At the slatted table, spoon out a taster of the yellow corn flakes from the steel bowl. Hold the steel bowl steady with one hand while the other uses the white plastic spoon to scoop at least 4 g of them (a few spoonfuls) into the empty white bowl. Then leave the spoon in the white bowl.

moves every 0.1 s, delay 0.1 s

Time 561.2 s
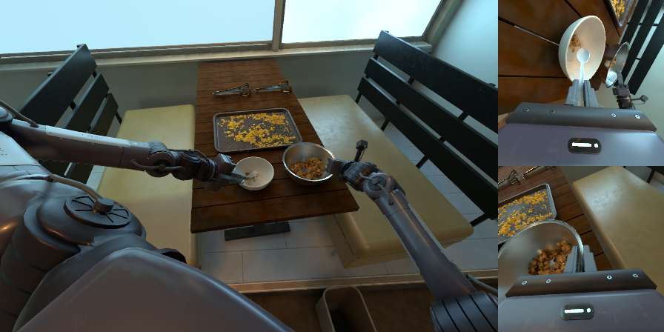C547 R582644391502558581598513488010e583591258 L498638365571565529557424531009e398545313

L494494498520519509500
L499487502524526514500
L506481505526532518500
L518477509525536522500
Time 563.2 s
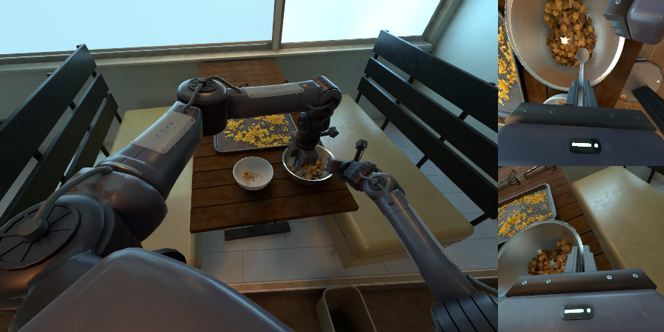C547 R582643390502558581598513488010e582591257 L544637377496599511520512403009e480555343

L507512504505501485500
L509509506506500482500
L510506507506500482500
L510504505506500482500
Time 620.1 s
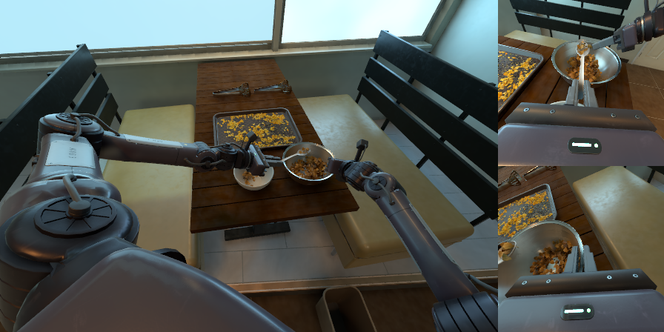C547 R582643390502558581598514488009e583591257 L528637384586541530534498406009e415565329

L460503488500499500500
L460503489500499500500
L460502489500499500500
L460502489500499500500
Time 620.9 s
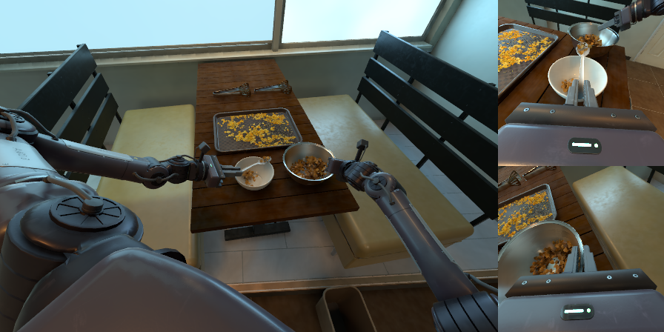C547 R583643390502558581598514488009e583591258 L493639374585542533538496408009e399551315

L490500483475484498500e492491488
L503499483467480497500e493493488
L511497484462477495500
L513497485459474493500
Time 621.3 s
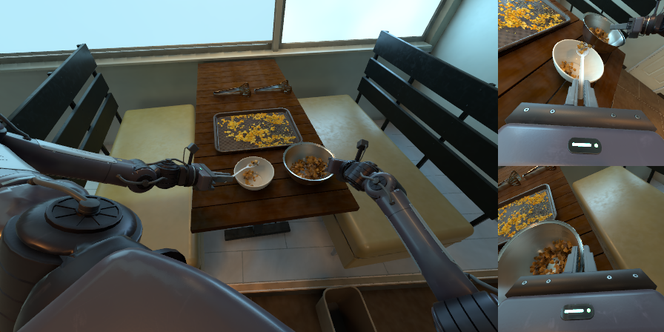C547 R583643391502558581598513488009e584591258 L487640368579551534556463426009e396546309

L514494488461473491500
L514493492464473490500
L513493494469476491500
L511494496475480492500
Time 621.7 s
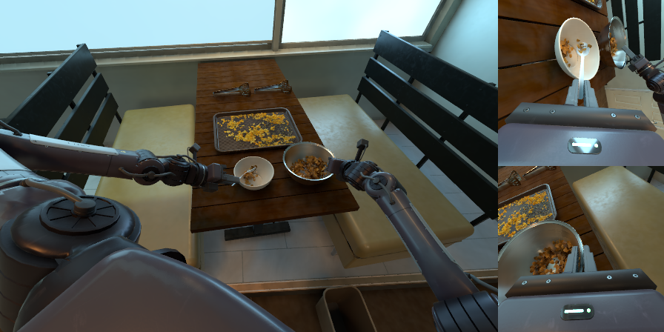C547 R583643391502558581598514488009e583591258 L493638363573561531567427487009e395545308

L509495497480484494500
L507496498485488495500
L505496498491492497500
L503497498495495498500
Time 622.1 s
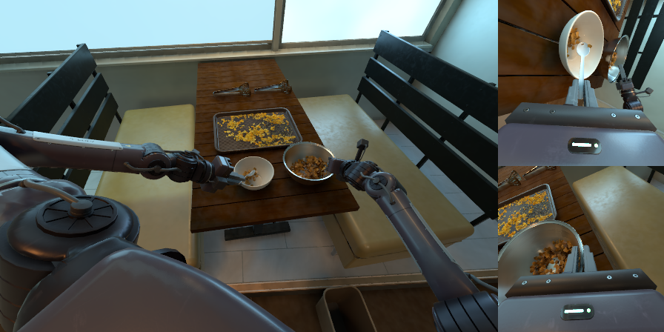C547 R583643390502558581598514488009e583591258 L497636362571564529558423527009e395546309

L502499498497498499500
L501500498500500500500
L498499499504503501500
L496498498508507503500
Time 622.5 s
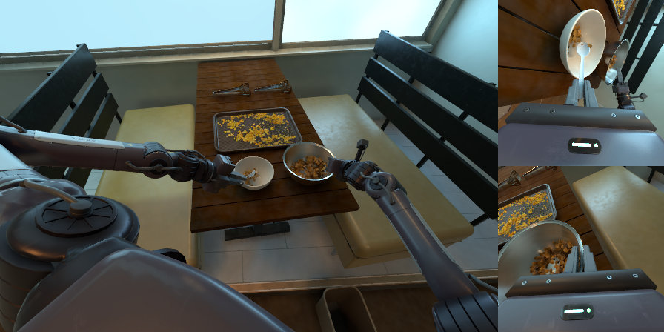C547 R583643390502558581598514488009e584591258 L498635362571564529555424533009e396547309

L494497498514513506500
L493494498520520510500
L498486502523528515500
L507478507524534519500
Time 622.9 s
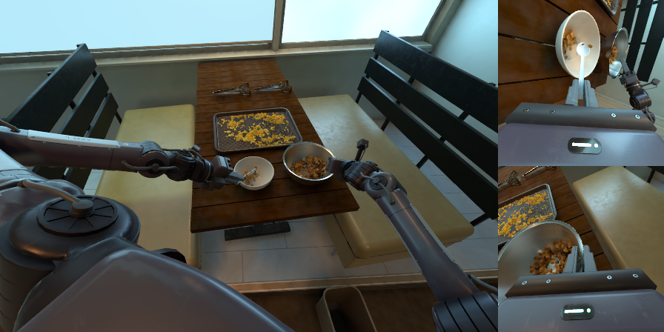C547 R583643391502558581598514488009e584591258 L495634362571565528566425505009e395545307

L521473513521537523500
L532473516518537525500
L541477517516535525500e546531556
L546485516515531522500e563524559
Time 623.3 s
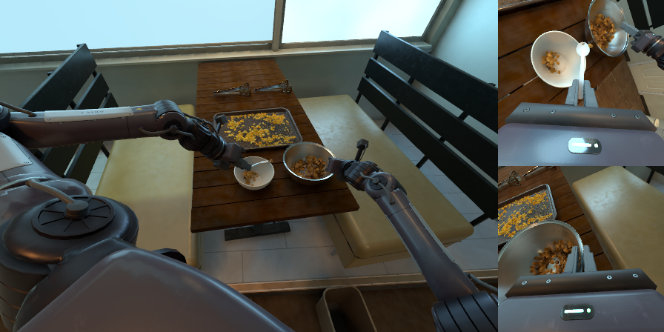C547 R583643391502558581598513488009e584591258 L504624368559579515572457445009e401551317

L548495513513526519500
L546505509510521517500
L540513506506516516500
L534519503501511517500e571498523
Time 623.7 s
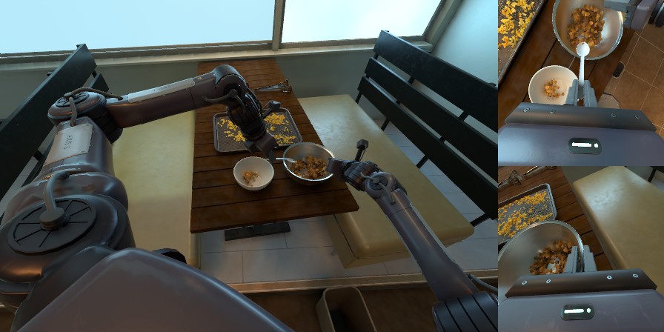C547 R582643390501559581598514488009e583591257 L523622374538592511550490414009e428559338

L523518500495506520500e576485517
L514513499492502523500e579475508
L510511499494500519500e570479501
Re495492505 L509509501496500513500e557487494
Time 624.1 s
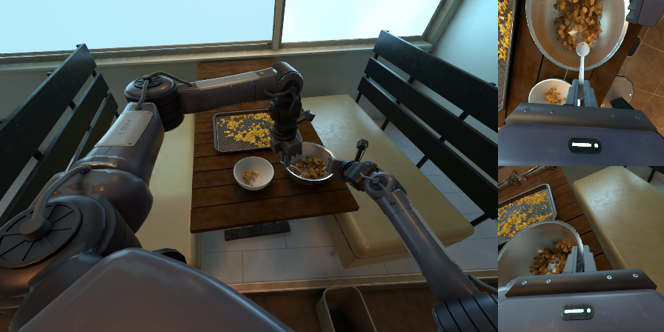C547 R582643390502558581598514488009e583591257 L534630375510599502541497409009e460553345

Re496498504 L508511500497500509500e547492492
L508511501e534497492
L510510502502500496500
L512511503504500490500
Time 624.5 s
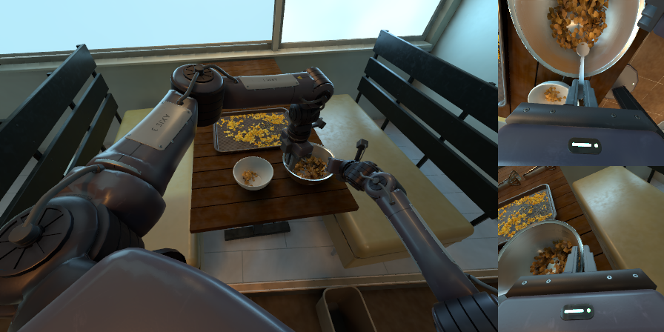C547 R582643390502558581598514488009e582591257 L538635376495600497542500409009e478549343

L512511504505500487500
L513510506506500486500
L511511506506500485500
L508511504507500483500
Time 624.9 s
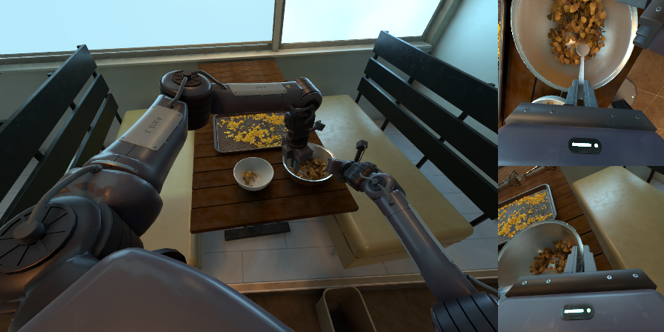C547 R582644390502558581598513488009e583591257 L544640379513599505541499409010e470553345

L508508503507500482500
L508504502507500482500
L507502500507500483500
L505501498507500484500
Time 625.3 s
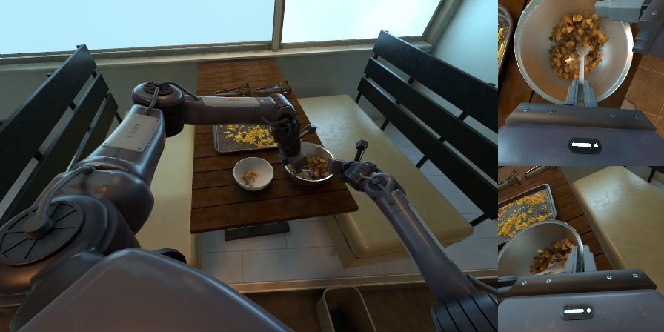C547 R582644390502558581598513488009e583591257 L548645381538592514541498409010e454558345

L501493497506500486500
L497485497505500489500
L494484497505500487500
L492488497506500484500
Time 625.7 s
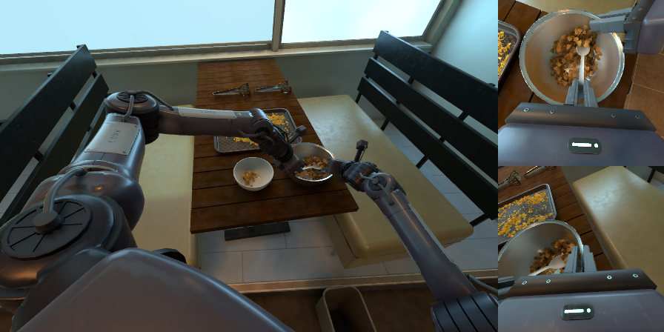C547 R582644390502558581598514488009e583591257 L548642380556580522540497409010e441561343

L491492497507501483500
L492494497507501483500
L494495497507500483500
L495495498507499484500
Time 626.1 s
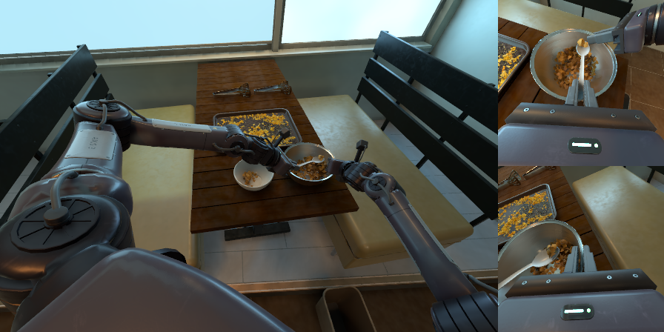C547 R582644390502558581598513488009e583591258 L545638380574561529539496408010e428564337

L496495499505500488500
L497496499503500493500
L499497499502500497500
L500499499501500499500
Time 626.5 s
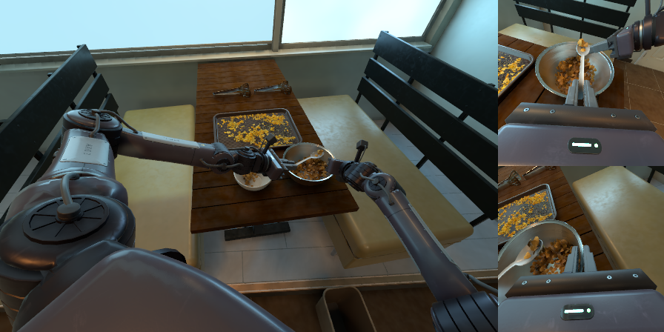C547 R582644390502558581598514488009e583591258 L543637380583545533539496408009e423566334

hold
hold
hold
hold
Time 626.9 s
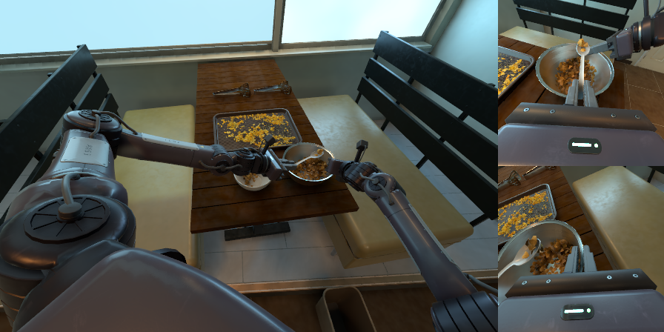C547 R582644390502558581598514488009e583591258 L543637380583544534539497408009e423567334

L492499497
L483500496501500500500
L473501495
L466502494502500500500
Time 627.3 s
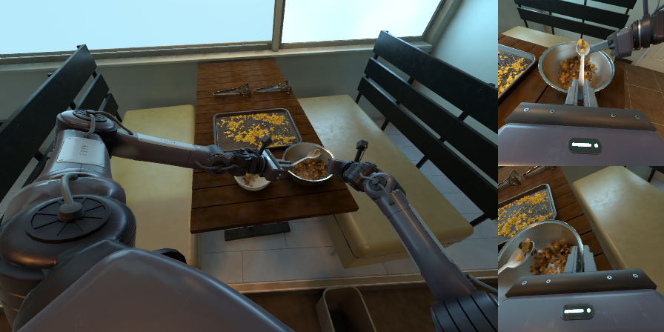C547 R582644390502559581598514488009e583591258 L539637379583544534539497408009e420566333

L462502495
L461502494502500501500
L461502494
L461503494501500500500
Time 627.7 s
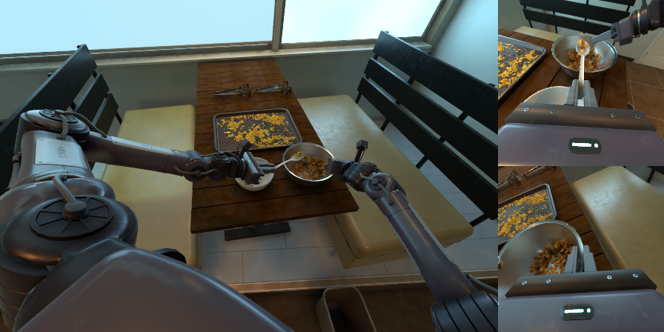C547 R583644390502558581598513488009e583591258 L523638377583543535539500408009e410561326

L462502494502500500500
L461502494
L461502494502500501500
L462503494
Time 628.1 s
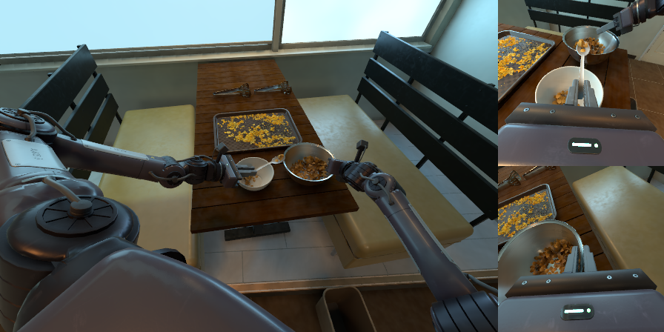C547 R583644390502558581598514488009e583591258 L505639375583543536539502408009e402556319

L461503493500499500500e488491485
L463502492496497499500e489491485
L477501490486492497500e490493486
L492500487476486496500e494494489
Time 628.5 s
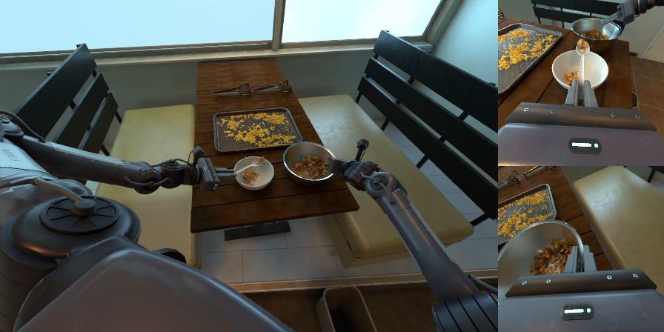C547 R583643390502558581598514488009e583591258 L488640372582544537541501409009e397550312

L503499484468482495500
L509499483463480494500
L512497485461477492500
L513495487461475491500
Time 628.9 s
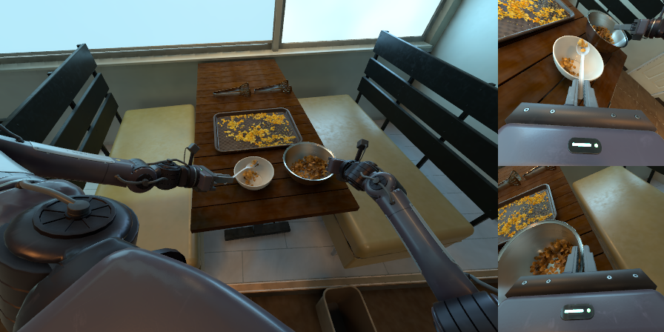C547 R583643391502558581598514488009e583591258 L488640367576554535561459432009e394547307

L514493490464475490500
L514493493467475490500
L513493496472478491500
L511494496477482493500
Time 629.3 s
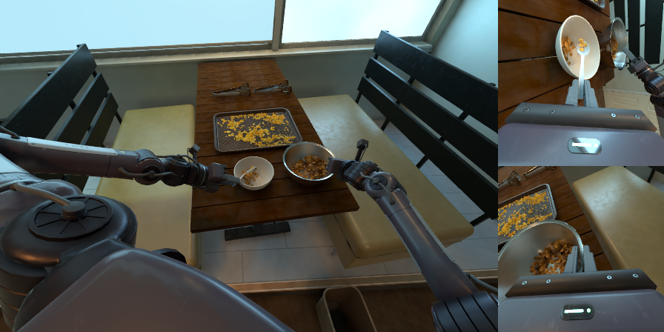C547 R583643391502558581598514488009e583591258 L493638363572562531567426491009e394547307

L508495497483485494500
L506496498487489495500
L504497498491493497500
L502498499495496499500
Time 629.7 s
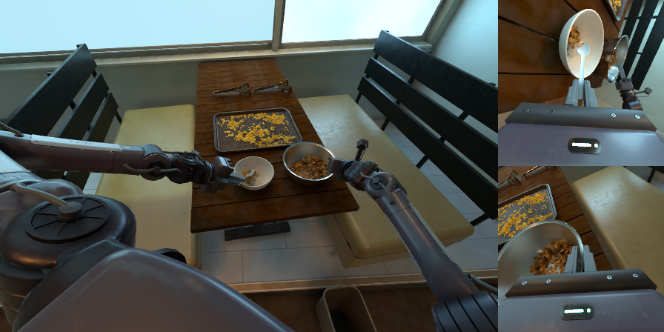C547 R583643391502558581598514488009e583591258 L497636362571564529557423528009e395548308

L502498498498498499500
L501499498500500500500
L498499498504503502500
L496498499508507503500
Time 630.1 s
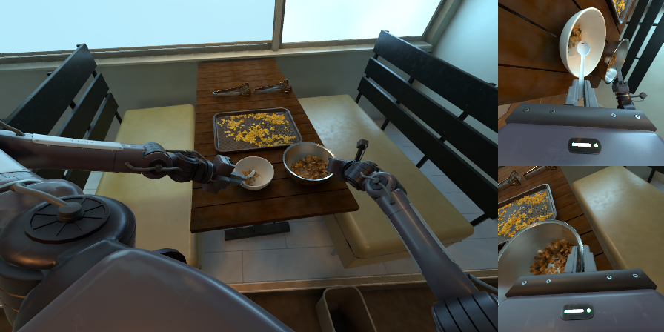C547 R583643391502558581598514488009e583591258 L498635362571564529555424534009e395548308

L493497498515514506500
L492495499521520510500
L498489503525527514500e499502499
L506483509527534518500
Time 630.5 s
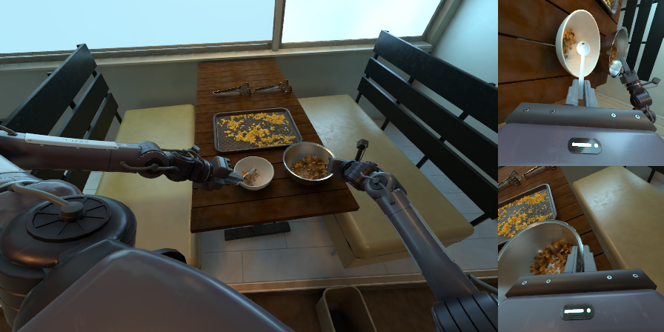C547 R583643391502558581598513488009e583591258 L495634361571565529567426505009e394546306

L519478515527537521500
L531478518525537523500
L540482521523535523500
L545489521521531521500
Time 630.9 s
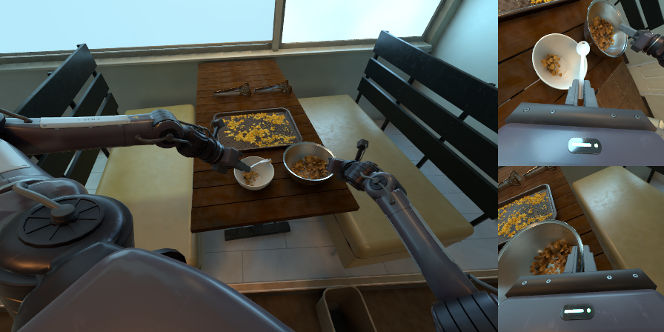C547 R583643391502558581598513488009e584591258 L503626368562576520569459441009e399550315

L547499518518527517500e553514547
L545507515514522515500e556509540
L540514512509516515500
L534518508504511516500
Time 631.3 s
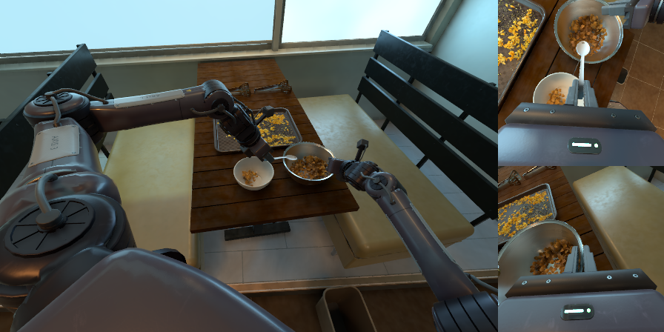C547 R582643390501559581598514488009e583591257 L523625377548586518543495410009e421557335

L525516506498506520500
L516512503493502524500
L511510501493500520500e570491509
L509511501495500514500e555492502
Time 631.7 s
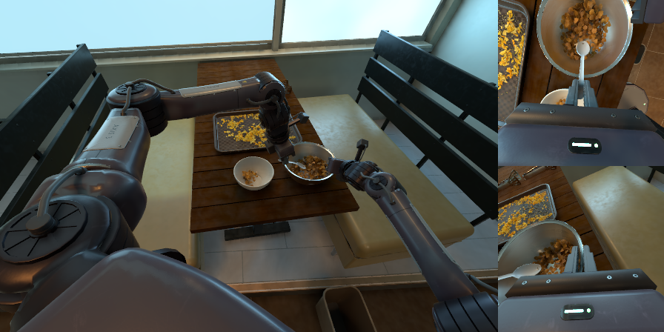C547 R582643390502559581598514488009e583591257 L534633381522597512532504405009e451557345

L508510501497500509500
L509509502499499505500
L512509503501499498500
L514510503504500491500
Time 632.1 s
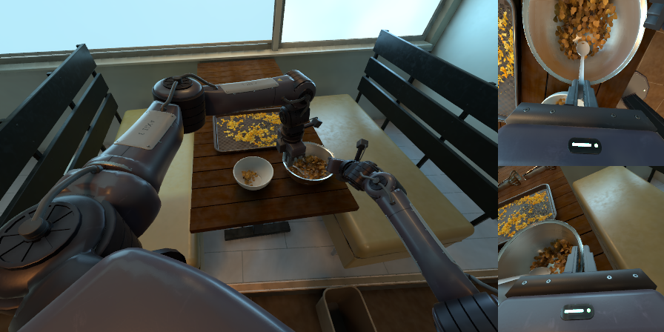C547 R582643390502558581598514488009e583591257 L538637382506600506531504405009e469555345

L512510503506500485500
L509510503506500483500
L508509502506500482500
L508507501507500482500
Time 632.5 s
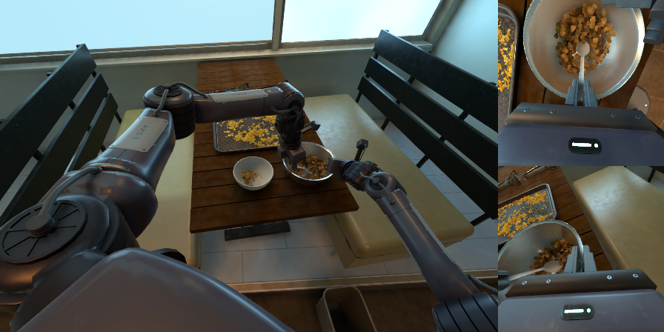C547 R582643390502559581598514488009e583591257 L544642384525596513532505405009e460560345

L507505501507500482500
L505503500507500482500
L501495499506500484500
L497486497505500487500
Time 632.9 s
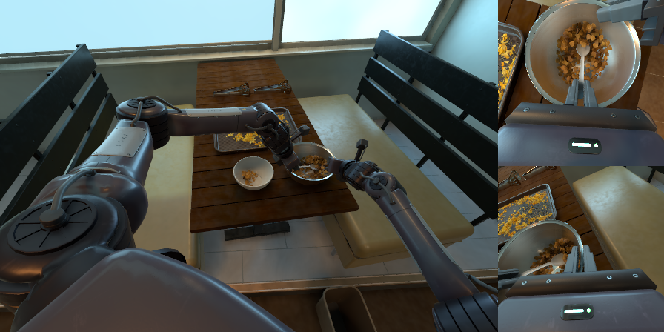C547 R582643390502559581598514488009e583591257 L547645385549584522534505406009e445566343

L495481496504501489500
L494482496504500489500
L493489496505500487500
L493494496506500484500
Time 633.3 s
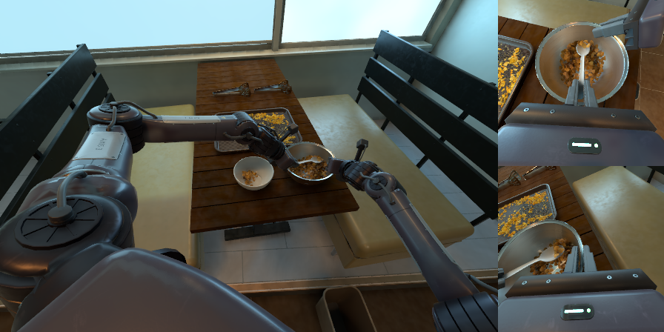C547 R582643390502558581598513488009e583591257 L545639384564572528535505406010e433566339

L493495496506500482500
L494494497506500483500
L496495497505501488500
L498497498503500492500
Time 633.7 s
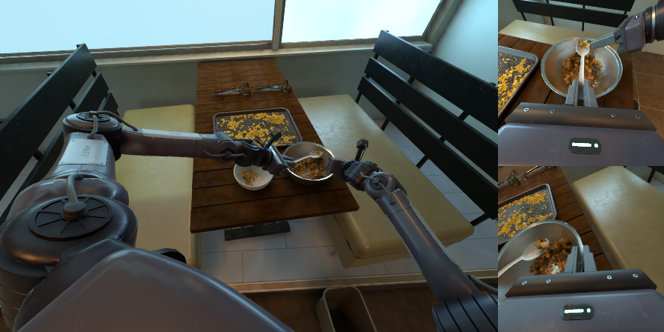C547 R582643390502558581598513488009e583591257 L542636383579551533536505407009e423568334

L499498499502500496500
hold
hold
hold
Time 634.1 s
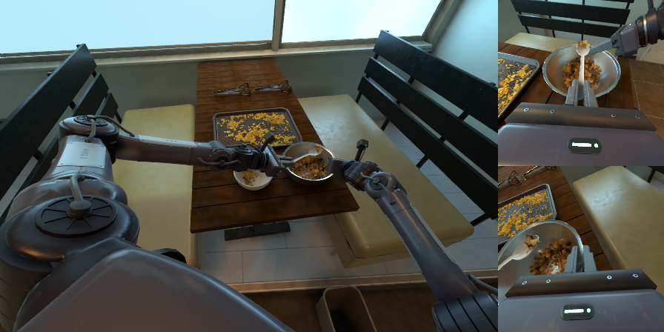C547 R582643390502558581598514488009e583591257 L541636383583544534536505407009e421569333

hold
L493500497
L483501495
L473501493500499500500
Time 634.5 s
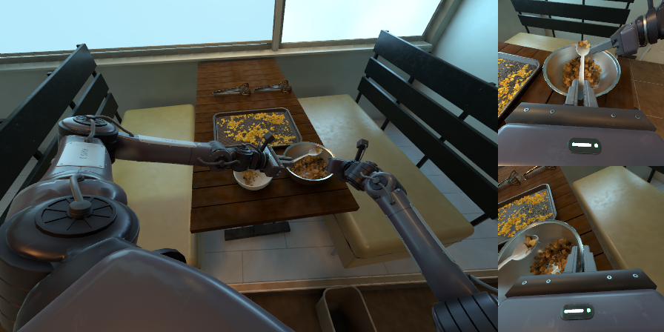C547 R582643390502558581598514488009e583591257 L540636383583544534536505407009e420568332

L466501492
L463502492
L462503492
L462502492500499499500
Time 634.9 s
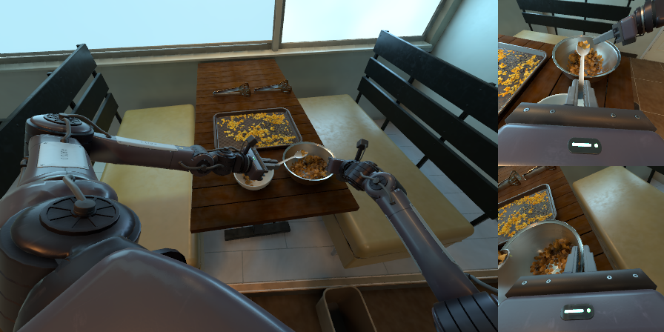C547 R582643390502558581598513488009e583591257 L526637380582544535537505407009e412564327

L462502491
L462502492
L462503492
L462503492
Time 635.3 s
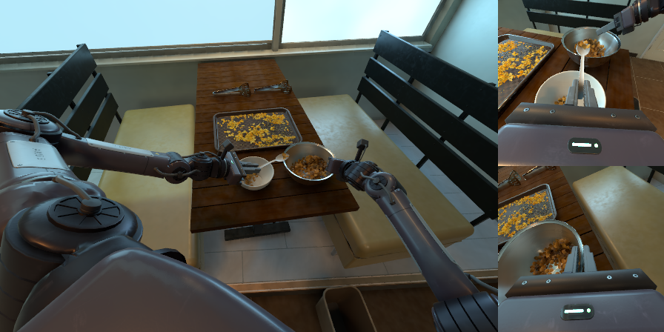C547 R582643390502558581598514488009e583591258 L509638377582544536538505408009e404557320

L462502492500499500500
L462502491498498499500
L465502489494496499500
L479502487484491497500
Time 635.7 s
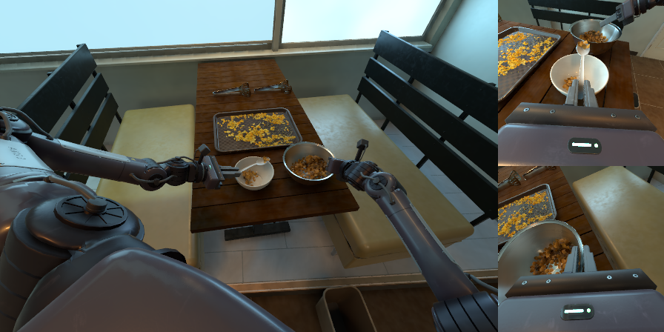C547 R583643390502558581598514488009e583591258 L491639374582544537539503408009e399550314

L494500486475485495500
L504499485468481495500
L510498483464479494500
L512497484461477492500
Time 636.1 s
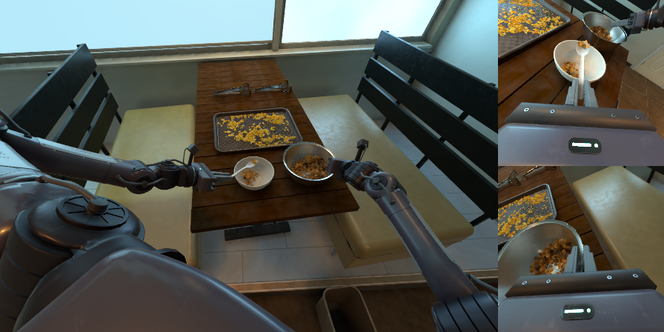C547 R583643391502558581598513488009e584591258 L487640368577552536556470423009e396545310

L513496487461475490500e497502497
L513494490464475490500e499504499
L514493493468476490500e501505502
L512494495473478492500
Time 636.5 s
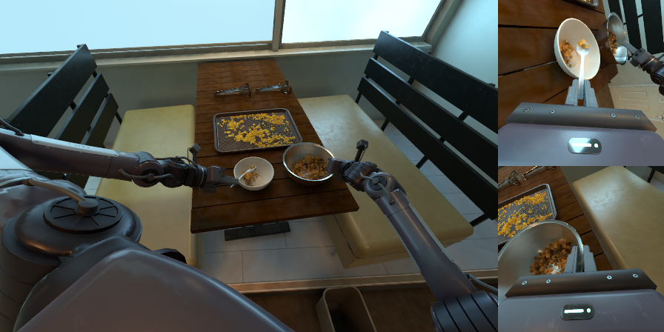C547 R583643391502558581598514488009e583591258 L492639363573561531568430477009e395545308

L511493498478481493500
L509495498483486494500
L506496498488490495500
L504496498492493497500
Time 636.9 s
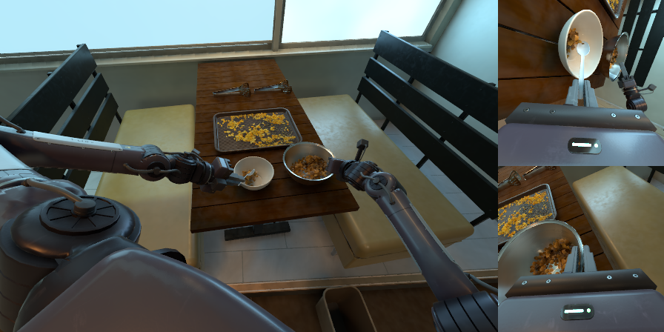C547 R583643391502558581598514488009e583591258 L497636362571564530560423522009e396546309

L503497498495496499500
L502499498498498499500
L500500498500500500500
L498499498503503502500
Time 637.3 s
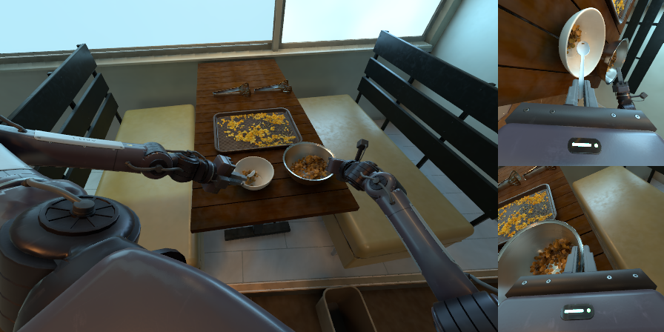C547 R583643391502558581598514488009e583591258 L498635362571564529555424533009e396546309

L496498499508507503500
L493498498515513506500
L492495499521520509500
L497488504524527514500
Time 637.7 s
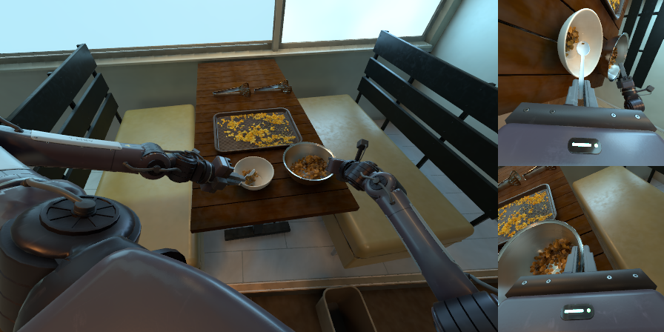C547 R583643391502558581598514488009e583591258 L496635361571564529562424517009e395545308

L505482510526533519500
L517477516525537522500
L528476522523537524500
L537481525521534524500
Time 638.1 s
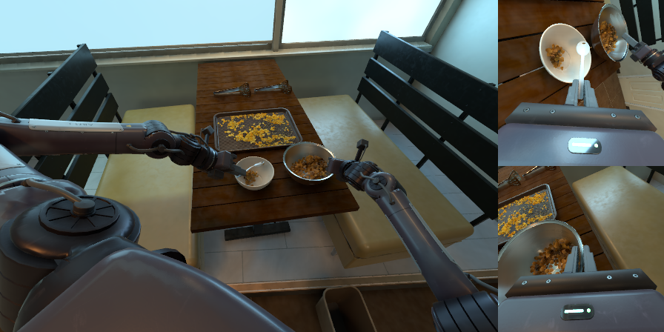C547 R583643391502558581598513488009e584591258 L499628366565573522573447457009e397546311

L543487525519531522500e551532553
L545496522516527519500
L544504519513522517500
L539514515509517516500
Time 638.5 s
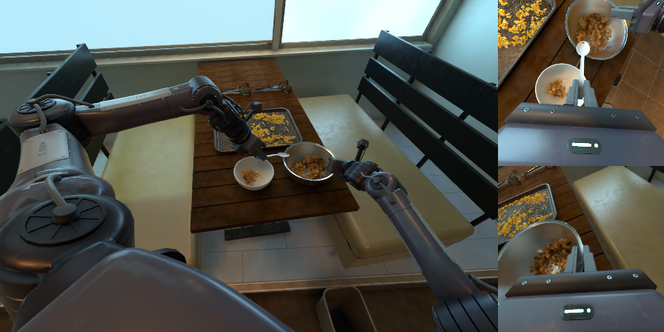C547 R582643390501559581598514488009e583591257 L517623377548586517552487416009e417559331

L532519513504512516500
L522518512497507519500
L514514510493503523500e581484516
L510510506493500520500e574478508
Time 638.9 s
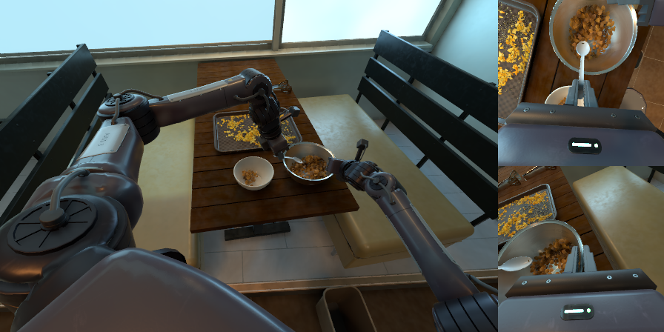C547 R582643390502558581598514488009e583591257 L531630384528595513535503406009e445562343

L508508505496499515500e561483500
L507511503497499510500e550492495
L508510502498500506500
L511509502500500500500
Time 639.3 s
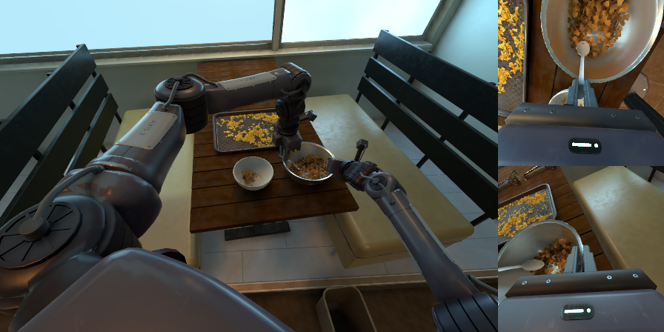C547 R582643390502558581598514488009e583591257 L535635388504600505534503406009e471555344

L514508501503500494500
L514509500505500488500
L513510499506500484500
L510508498507500483500
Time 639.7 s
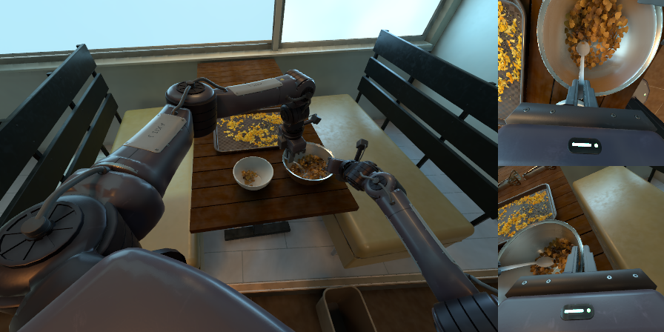C547 R582643390502559581598514488009e582591257 L540640389511599508534504406010e471557344

L508506498507500483500
L505502501507500482500
L503498504507500482500
L498492502506500483500
